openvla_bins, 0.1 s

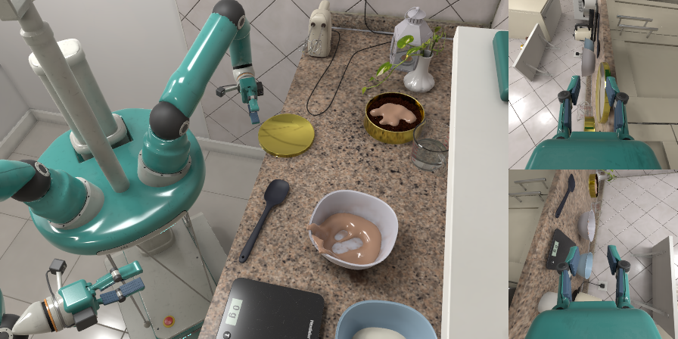R -233 212 851, 83 -32 45, 11 -71 -69, 48. L 2 -174 1357, 18 78 -60, 4 60 80, 44. Camera 989, -9 -62 -78

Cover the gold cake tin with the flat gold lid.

128 128 128 128 128 128 128 135 124 138 126 123 118 117
